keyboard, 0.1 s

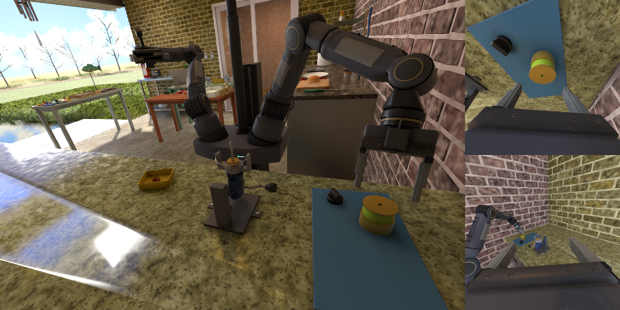R -307 -7 879, 47 9 -88, -88 -4 -48, 110. L 275 282 346, -30 87 -39, 78 -1 -62, 84. Base. Camera 385, -5 45 89, 99 11 0

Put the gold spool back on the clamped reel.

L> f1
